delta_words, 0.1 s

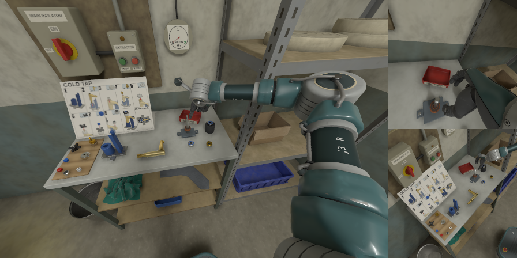R 0 382 551, -30 94 16, 46 0 89, 57, tips 15 11 124, 24 83 126, 6 83 125, -10 41 66, -22 40 59. Camera 523, 0 67 74, 100 0 0

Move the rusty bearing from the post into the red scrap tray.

R left 33 down 31 near 6 tipaway 0t500500500i500500500m500500500r500500500l501499501
